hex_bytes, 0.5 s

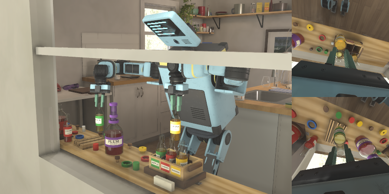R -276 366 1773, -5 98 -20, 97 0 -24, 24. L 146 310 1435, 0 100 0, 72 0 -70, 25. Base. Camera 599, 0 18 98, 100 0 0

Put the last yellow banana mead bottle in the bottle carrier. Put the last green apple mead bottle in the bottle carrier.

800800800800800800E40800800800800800800E457F79F0804
